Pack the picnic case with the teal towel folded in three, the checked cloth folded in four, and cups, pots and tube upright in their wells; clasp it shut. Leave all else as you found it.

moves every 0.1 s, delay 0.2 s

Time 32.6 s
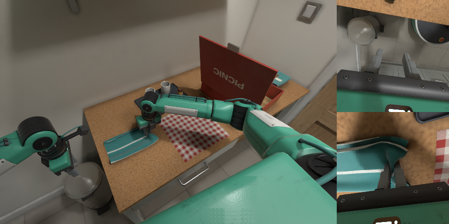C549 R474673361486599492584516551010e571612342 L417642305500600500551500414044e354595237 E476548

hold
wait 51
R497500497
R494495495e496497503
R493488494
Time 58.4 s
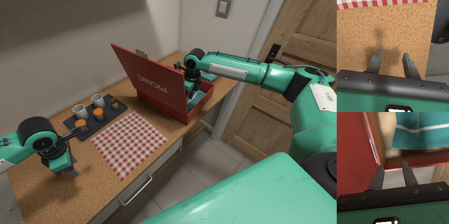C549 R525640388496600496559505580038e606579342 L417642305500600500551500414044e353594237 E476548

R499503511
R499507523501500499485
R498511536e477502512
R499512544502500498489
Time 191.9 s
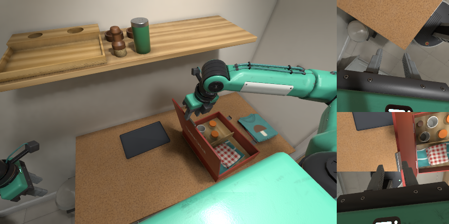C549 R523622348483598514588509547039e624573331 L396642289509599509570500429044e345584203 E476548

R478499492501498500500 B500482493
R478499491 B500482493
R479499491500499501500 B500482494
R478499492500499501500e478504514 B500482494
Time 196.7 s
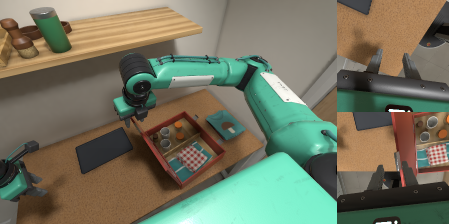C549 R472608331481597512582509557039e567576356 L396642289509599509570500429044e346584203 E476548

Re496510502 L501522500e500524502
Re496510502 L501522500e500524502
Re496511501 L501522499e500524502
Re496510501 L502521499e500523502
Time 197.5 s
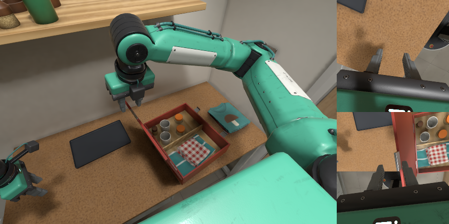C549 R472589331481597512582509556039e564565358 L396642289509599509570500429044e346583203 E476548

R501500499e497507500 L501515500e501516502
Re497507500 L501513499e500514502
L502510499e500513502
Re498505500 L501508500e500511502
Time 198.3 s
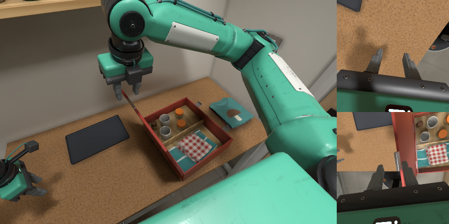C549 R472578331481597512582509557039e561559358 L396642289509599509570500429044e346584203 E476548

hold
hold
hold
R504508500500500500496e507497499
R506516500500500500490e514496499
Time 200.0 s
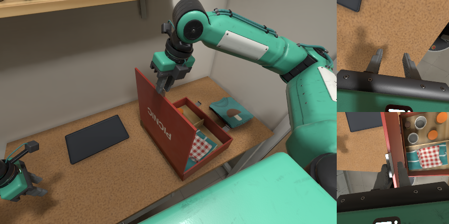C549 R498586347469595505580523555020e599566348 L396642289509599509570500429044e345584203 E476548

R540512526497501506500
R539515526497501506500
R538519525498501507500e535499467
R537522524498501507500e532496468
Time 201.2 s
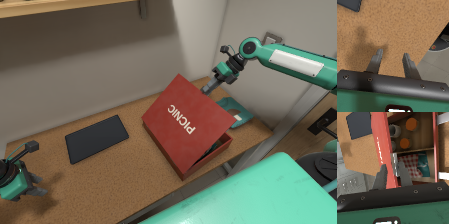C549 R543616378441581494569554548025e638567314 L395642289509599509570500429044e345584203 E476548

R518543511497501507500
R515544510497501507503
R511544507497501506500
R508542504497501506500
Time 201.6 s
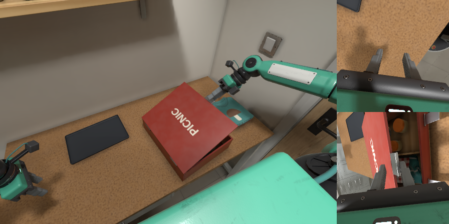C549 R551634384434574492564562545034e639571313 L395642289509599509570500429044e345584203 E476548

R505535502498501505500e492515507
R502528501498501504503e492513507
R500524500498500504500e491514507
R500522499499500503500
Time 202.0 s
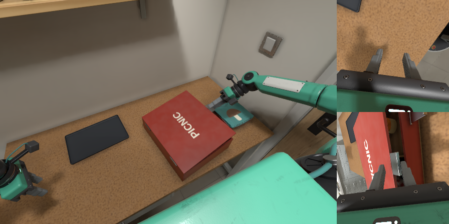C549 R555651386428568490559569541037e636577315 L395642289509599508570500429044e345584203 E476548

R499519499499500503500
R498515499499501503503
R498513498499501502500
R500512498
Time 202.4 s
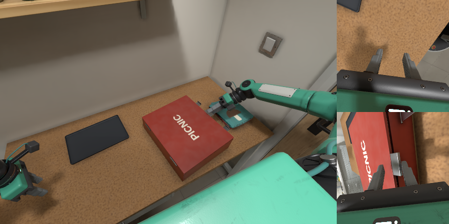C549 R555661387424564489556573539041e633583318 L395642289509599509570500429044e345584203 E476548

R500508499500500501500
hold
hold
hold
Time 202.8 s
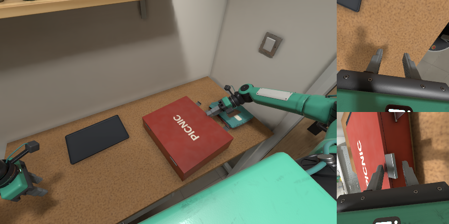C549 R555665387423563489555574538040e631586318 L395642289509599509570500429044e345584203 E476548

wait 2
R500498498
hold
R500498499
hold
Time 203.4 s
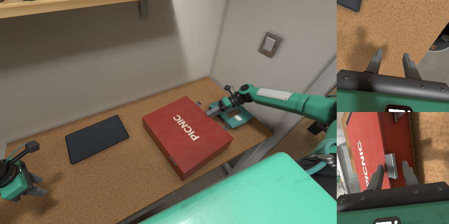C549 R555665387423563489555574538040e631586318 L395642289509599509570500429044e345584203 E476548

hold
R508497507
R515495515500500499495
R517497523501500498500
R514502527503500495480
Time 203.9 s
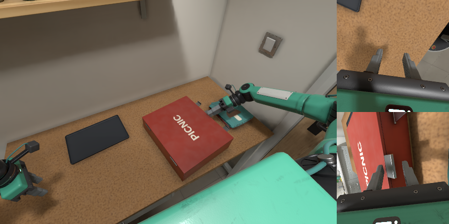C549 R558664389423563489555574538040e631586319 L395642289509599509570500429044e345584203 E476548

R504514530506500492500
R493525531508500489484
R484530527507500489500e471515522
R481526524506500491500e471512521
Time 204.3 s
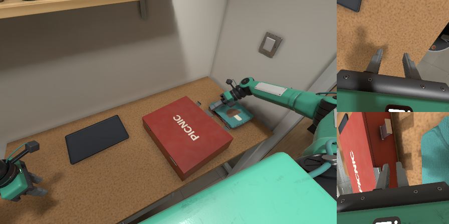C549 R561668401429570492561567542005e626590323 L395642289509599509570500429044e345584203 E476548

R479516523504500495500
R480505523
R483495520
R486489514
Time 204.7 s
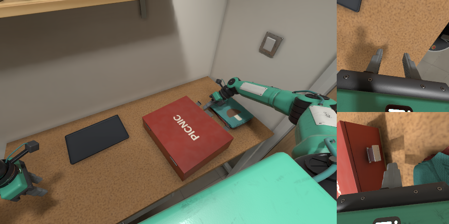C549 R554677412436577497567558547000e614595331 L396642289509599508570500429044e345584203 E476548

R489483504
R491478497
R490477492
R487480490
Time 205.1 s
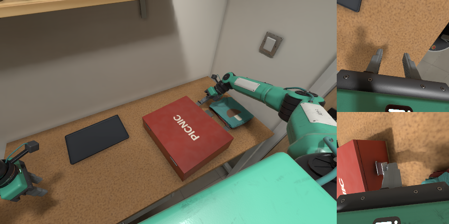C549 R548672417436577497567558547000e608596335 L396642289509599508570500429044e345584202 E476548

R487485490
R488489491
R489492491
R490494492e501495501
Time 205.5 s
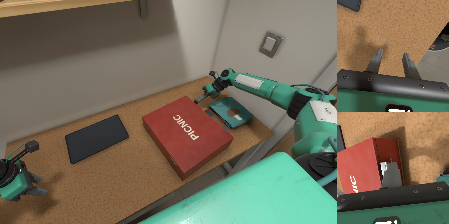C549 R543665413436577497567557547000e612592334 L396642289509599509570500429044e345584203 E476548

R494497494
R499498497
R511500502500500500500
R524503504
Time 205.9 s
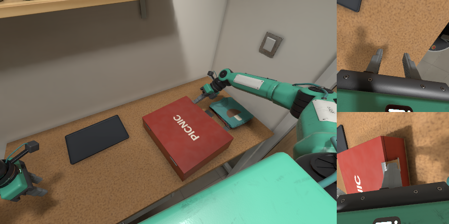C549 R540664411436577497567557547000e614590334 L396642289509599508570500429044e345584202 E476548

R535507497
R539510485
R538513471
R534515460
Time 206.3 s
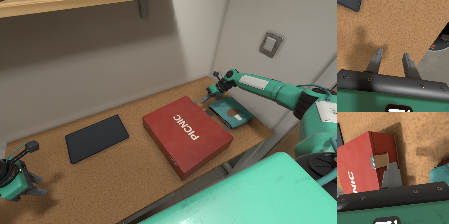C549 R551666411436577497567557547000e616590332 L396642289509599509570500429044e345584202 E476548

R531516455e530489473
R530515456e526485477
R528514459
R526511462
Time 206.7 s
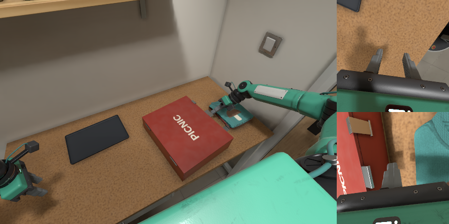C549 R565673395436577498567557547000e628587321 L395642289509599509570500429044e345584203 E476548

R523507465
R520503469
R516498473
R513493476
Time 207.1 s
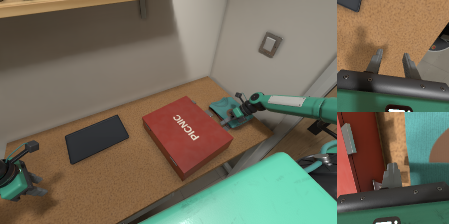C549 R575677380436577498567557547000e637580312 L395642289509599509570500429044e345584203 E476548

R505485483
R497478489
R490476492
R487478490
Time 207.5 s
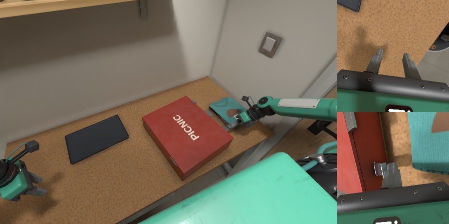C549 R579673372436577498568557547000e642573307 L395642289509599509570500429044e345584203 E476548

R486483489
R487488490
R489492491
R490495492
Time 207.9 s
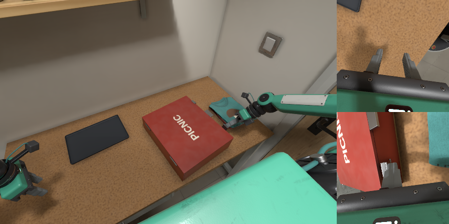C549 R575665368436577498568557547000e644567305 L395642289509599508570500429044e345584203 E476548

R493497494
hold
hold
R506490503
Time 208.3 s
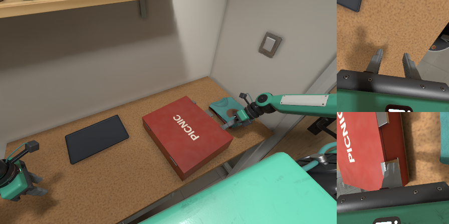C549 R571664366436577498568557547000e645565304 L395642289509599508570500429044e345584203 E476548

R513481507500500500518
R515468505
R513459501500500500536
R509452495
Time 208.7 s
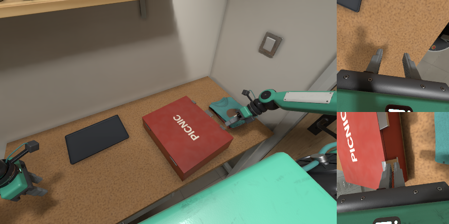C549 R575659368436577497568557547016e645563303 L395642289509599509570500429044e345584203 E476548

R506450491500500500521
R504452490
R503458491500500501510
R502466493e503488487
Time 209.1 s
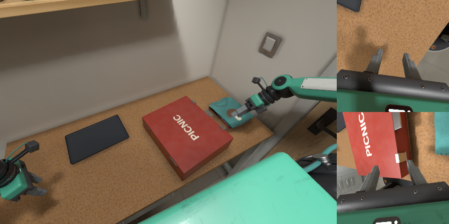C549 R578640366437577498568557547060e648552296 L395642289509599509570500429044e345584203 E476548

R502475495
R501486497
R500495498
hold
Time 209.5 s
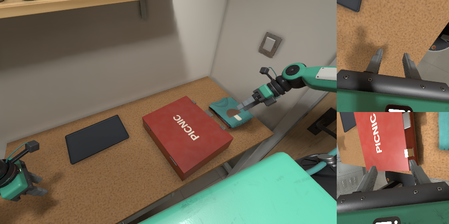C549 R579627364436577498567557546070e650544290 L395642289509599509570500429044e345584203 E476548

hold
hold
hold
hold
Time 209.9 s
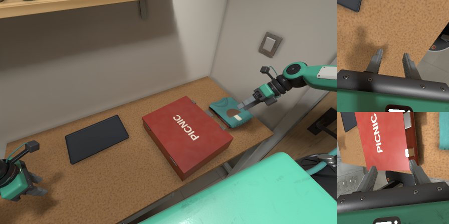C549 R579627364436577498567558546070e650544289 L395642289509599508570500429044e345584203 E476548

hold
hold
hold
hold
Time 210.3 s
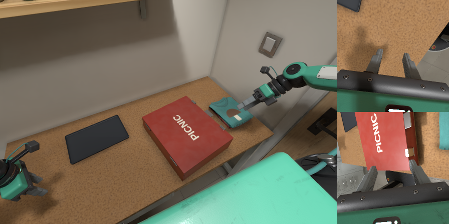C549 R579627364436577498567558546070e650544289 L395642289509599509570500429044e345584203 E476548

done
